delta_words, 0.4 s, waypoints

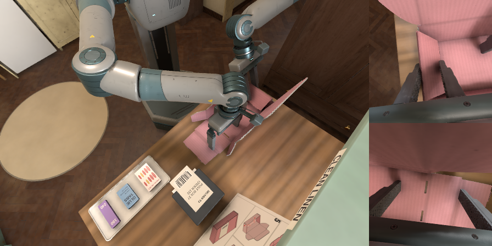R 114 618 252, 6 100 -6, -74 0 -68, 126. L 239 589 416, 33 86 -39, -74 -3 -67, 38. Base. Camera 633, -5 89 44, 100 6 0

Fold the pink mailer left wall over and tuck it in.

R left 2 down 10 tipleft 1 open 1 L right 7 down 18 away 10 tipnear 1 tipright 3 close 12 B500500500
